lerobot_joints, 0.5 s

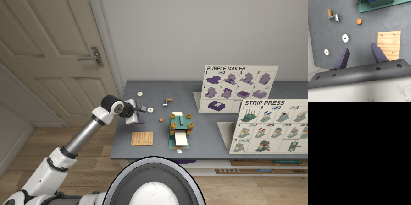R joints -97 70 92 135 99 72 46, 614 68 120, 34 -39 -85, -94 -19 -29, 62. Torso joints 687. Base. Head 0 50. Camera 247 0 674, 64 0 -77, 0 -100 0
{"j1.pos": -96.9, "j2.pos": 69.6, "j3.pos": 92.0, "j4.pos": 134.8, "j5.pos": 99.2, "j6.pos": 72.2, "j7.pos": 46.2, "grip.pos": 56, "t1.pos": 686.5, "forward.pos": 0.0, "left.pos": 0.0, "turn_left.pos": 0.0, "pan.pos": 0.1, "tilt.pos": 50.1}

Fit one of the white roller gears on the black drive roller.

{"j1.pos": -105.9, "j2.pos": 60.6, "j3.pos": 95.5, "j4.pos": 126.3, "j5.pos": 97.1, "j6.pos": 66.1, "j7.pos": 30.9, "grip.pos": 56, "t1.pos": 686.9, "forward.pos": 0.1, "left.pos": 0.2, "turn_left.pos": 0.0, "pan.pos": 0.1, "tilt.pos": 50.0}
